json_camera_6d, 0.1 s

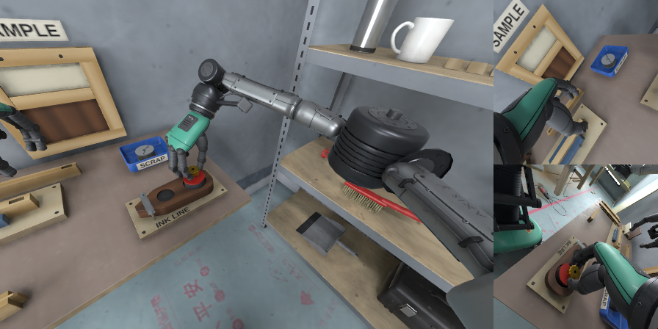R -134 13 456, -7 76 64, -62 47 -62, 24, tips 14 26 125, 25 65 126, 6 66 127, -10 41 66, -21 40 59. L -418 -16 339, -7 76 64, 23 64 -73, 60, tips 15 -9 124, 23 -84 126, 6 -84 125, -10 -40 66, -21 -39 59. Base. Camera 392, 7 -76 -64
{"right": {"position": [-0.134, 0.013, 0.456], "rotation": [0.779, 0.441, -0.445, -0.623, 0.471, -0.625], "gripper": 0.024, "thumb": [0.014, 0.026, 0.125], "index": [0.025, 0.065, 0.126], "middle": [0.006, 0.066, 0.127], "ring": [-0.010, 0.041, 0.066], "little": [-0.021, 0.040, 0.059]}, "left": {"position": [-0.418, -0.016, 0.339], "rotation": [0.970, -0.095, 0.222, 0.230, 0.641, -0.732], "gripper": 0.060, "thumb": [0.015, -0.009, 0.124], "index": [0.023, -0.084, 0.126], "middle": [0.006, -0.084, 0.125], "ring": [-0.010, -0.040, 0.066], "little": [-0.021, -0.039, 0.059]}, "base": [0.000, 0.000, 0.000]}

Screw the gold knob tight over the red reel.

{"right": {"position": [-0.133, 0.013, 0.455], "rotation": [0.360, 0.616, -0.701, -0.930, 0.181, -0.319], "gripper": 0.010, "thumb": [0.016, 0.033, 0.123], "index": [0.024, 0.062, 0.125], "middle": [0.006, 0.062, 0.124], "ring": [-0.010, 0.041, 0.065], "little": [-0.021, 0.040, 0.058]}, "left": {"position": [-0.417, -0.015, 0.339], "rotation": [0.970, -0.095, 0.222, 0.230, 0.641, -0.732], "gripper": 0.060, "thumb": [0.015, -0.009, 0.124], "index": [0.023, -0.084, 0.126], "middle": [0.006, -0.084, 0.125], "ring": [-0.010, -0.040, 0.065], "little": [-0.021, -0.039, 0.059]}, "base": [0.000, 0.000, 0.000]}
